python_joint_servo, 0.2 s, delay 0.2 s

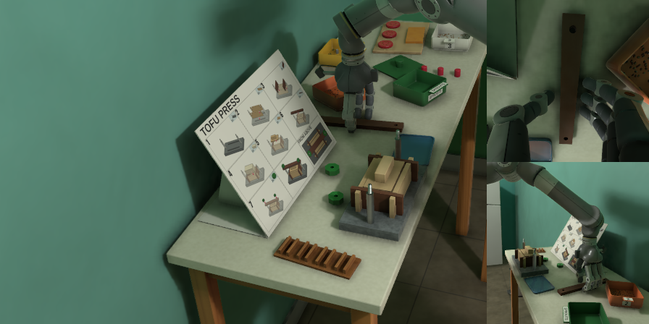R joints 15 65 -18 61 2 67 26, 713 -286 24, 1 1 -100, 21 -98 0, 49, tips 0 -37 175, 30 35 178, 0 35 178, -30 35 178. Torso joints 852. Base. Camera -20 1197 1015, 51 -66 -55, -83 -54 -12
arm.servo_j([0.255, 1.140, -0.319, 1.057, 0.038, 1.163, 0.448])
arm.gripper.move(0.049)
arm.move_thumb(0.000, -0.037, 0.175)
arm.move_index(0.030, 0.035, 0.178)
arm.move_middle(0.000, 0.035, 0.178)
arm.move_ring(-0.030, 0.035, 0.178)
torso.move(0.852)
base.move(0.000, 0.000, 0.000)

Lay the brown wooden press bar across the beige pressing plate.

arm.gripper.move(0.039)
arm.move_thumb(0.000, -0.033, 0.175)
arm.move_index(0.030, 0.030, 0.178)
arm.move_middle(0.000, 0.030, 0.178)
arm.move_ring(-0.030, 0.031, 0.178)
